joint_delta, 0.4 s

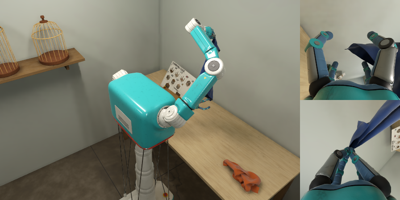R joints 126 36 -63 75 68 -92 -38, 529 -39 828, 87 3 -49, -12 98 -16, 0, tips 0 -6 125, 3 0 126, 0 7 124, -7 0 125. L joints 21 -5 -30 74 -110 -15 -22, 583 -19 305, 91 -38 18, 14 69 71, 100, tips 0 57 123, 56 0 123, 0 -57 123, -57 0 123. Torso joints 641. Base. Camera -576 -939 1353, 46 67 -59, 81 -58 -2

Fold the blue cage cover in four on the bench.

R500500500499500500499500t500528479i461500469m500468473r534500471 L507499501494511499493501t500500500i501500500m500500500r500500500 B500500500
